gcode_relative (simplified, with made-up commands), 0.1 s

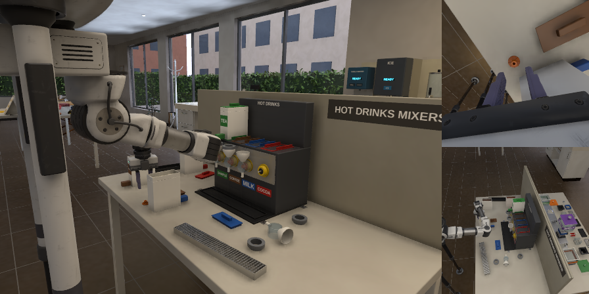R 503 422 824, 2 0 -100, 98 -21 2, 36. Base. Camera 58 -710 1246, 58 78 -21, 80 -60 0

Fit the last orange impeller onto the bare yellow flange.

G91 G1 X-0.7 Y-0.5 Z-6.8 A0.1 B0.3 C-0.4 S36.2
